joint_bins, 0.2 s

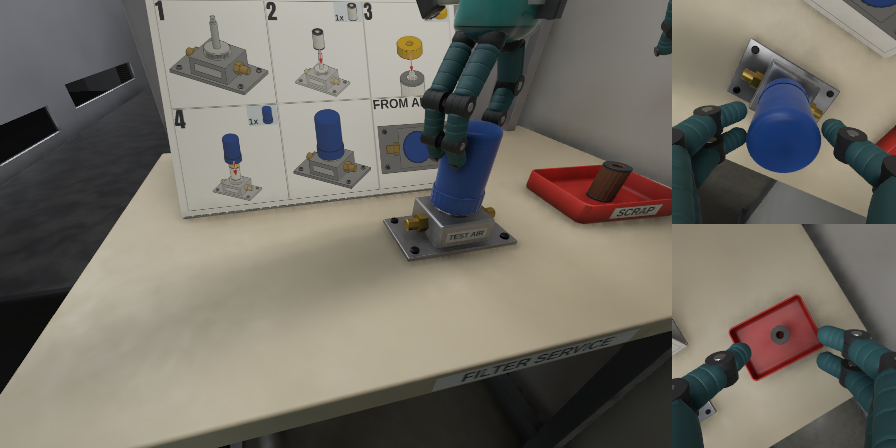R joints 67 77 -41 98 -107 87 -40, 553 -394 201, 38 -11 -92, -28 -96 1, 52, tips 0 -35 145, 12 34 147, -12 34 146. L joints 102 5 -70 51 86 -90 -164, 489 -137 118, 0 0 -100, 64 -77 0, 58, tips 0 39 145, 12 -36 146, -12 -37 147. Torso joints 473. Base. Head 0 35. Camera 196 0 221, 82 0 -58, 0 -100 0

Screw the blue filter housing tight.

128 128 128 128 128 128 128 105 128 128 128 128 128 128 128 128 128 128 128 129 129 127 128 202 120 128 128 128 128 128 128 128 128 128 128 128 128 128 128 128
